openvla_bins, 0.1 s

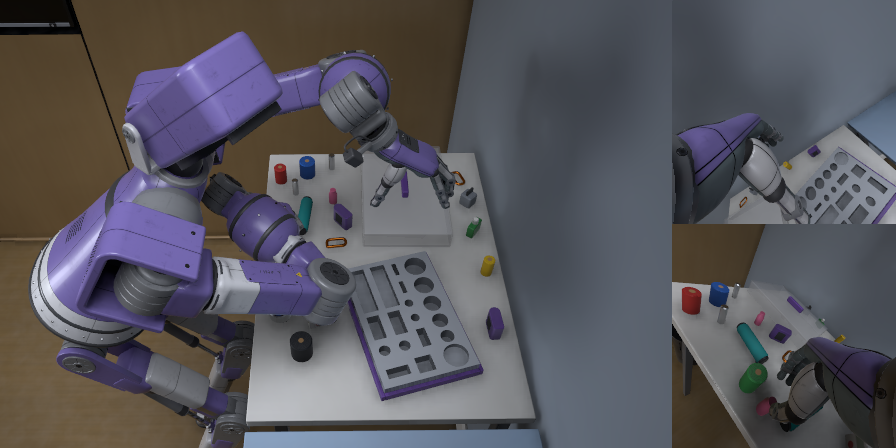R -131 31 1403, 0 66 75, 93 -28 25, 35, tips 15 22 124, 24 72 126, 6 72 125, -10 40 66. L 126 -40 1045, 0 66 75, -100 1 -1, 96, tips 15 12 123, 21 -106 124, 4 -106 125, -13 -107 122. Base. Camera 1141, 0 -66 -75

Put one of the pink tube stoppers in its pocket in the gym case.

126 129 128 128 128 128 92 128 128 128 128 128 128 128 128 128 128 128 128 128 128 128 128 128 128 255 128 128 128 128 128 128 128 128 128 128 128 128 128 128 128
